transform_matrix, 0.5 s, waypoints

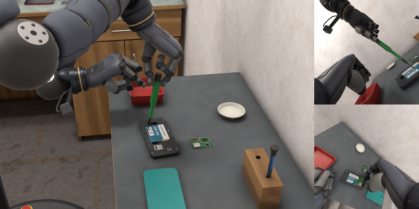R 453 -86 1030, -18 -13 -98, 97 15 -20, 3, tips 15 35 125, 15 61 125, 7 45 62, -10 43 56, -22 42 51. L 408 9 964, 78 31 -54, -55 -5 -83, 0, tips 21 -44 80, 18 -46 124, 6 -43 74, -10 -40 66, -22 -39 59. Base. Camera 509 -868 1489, -6 83 -56, 100 7 -1
right matrix: -0.177 0.968 -0.177 0.453 0.979 0.155 -0.131 -0.086 -0.100 -0.196 -0.975 1.030; gripper: 0.003; thumb: 0.015 0.035 0.125; index: 0.015 0.061 0.125; middle: 0.007 0.045 0.062; ring: -0.010 0.043 0.056; little: -0.022 0.042 0.051
left matrix: 0.286 -0.550 0.785 0.408 -0.949 -0.051 0.311 0.009 -0.131 -0.834 -0.536 0.964; gripper: 0.000; thumb: 0.021 -0.044 0.080; index: 0.018 -0.046 0.124; middle: 0.006 -0.043 0.074; ring: -0.010 -0.040 0.066; little: -0.022 -0.039 0.059
base: 0.000 0.000 0.000

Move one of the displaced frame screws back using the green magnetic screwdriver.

right matrix: -0.195 0.932 -0.304 0.465 0.963 0.123 -0.241 -0.070 -0.187 -0.340 -0.922 1.023; gripper: 0.000; thumb: 0.017 0.046 0.121; index: 0.017 0.050 0.122; ring: -0.011 0.043 0.056
left matrix: 0.286 -0.550 0.785 0.408 -0.949 -0.050 0.311 0.009 -0.132 -0.833 -0.537 0.964; index: 0.017 -0.048 0.125
